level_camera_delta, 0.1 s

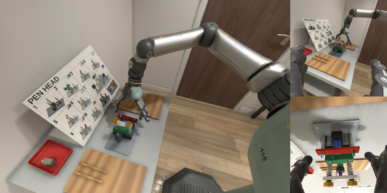R -43 550 379, -14 88 -46, 96 1 -28, 108, tips 0 -64 145, 23 95 135, 0 61 147, -23 98 133. L -49 417 -137, -7 7 100, 100 -6 8, 126, tips 0 76 145, 23 -74 147, 0 -74 147, -23 -74 147. Base. Camera 642, 5 74 67, 100 -7 0

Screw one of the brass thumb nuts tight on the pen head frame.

R500500500500499500499t500501500i500507494m500500500r500504496 L500500500 B500500500
